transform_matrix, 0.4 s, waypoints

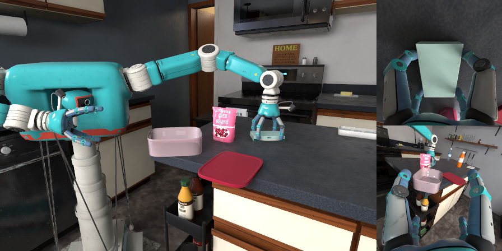R 357 139 117, 8 99 -15, 83 -15 -54, 126, tips 0 -73 123, 73 0 123, 0 73 123, -73 0 123. L 299 771 20, 0 -1 -100, 87 50 -1, 104, tips 0 59 123, 58 0 123, 0 -58 123, -58 0 123. Camera 1076 301 299, -95 18 -27, 19 98 -2
right matrix: 0.557 0.827 0.076 0.357 0.082 -0.146 0.986 0.139 0.827 -0.543 -0.149 0.117; gripper: 0.126; thumb: 0.000 -0.073 0.123; index: 0.073 0.000 0.123; middle: 0.000 0.073 0.123; ring: -0.073 0.000 0.123
left matrix: -0.498 0.867 -0.004 0.299 0.867 0.498 -0.013 0.771 -0.009 -0.010 -1.000 0.020; gripper: 0.104; thumb: 0.000 0.059 0.123; index: 0.058 0.000 0.123; middle: 0.000 -0.058 0.123; ring: -0.058 0.000 0.123

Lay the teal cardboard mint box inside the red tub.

right matrix: 0.556 0.828 0.076 0.356 0.084 -0.147 0.986 0.139 0.827 -0.542 -0.151 0.117; thumb: 0.000 -0.072 0.123
left matrix: -0.498 0.867 -0.005 0.299 0.867 0.498 -0.011 0.772 -0.007 -0.010 -1.000 0.020; gripper: 0.081; thumb: 0.000 0.038 0.123; index: 0.028 0.000 0.121; middle: 0.000 -0.027 0.121; ring: -0.027 0.000 0.121
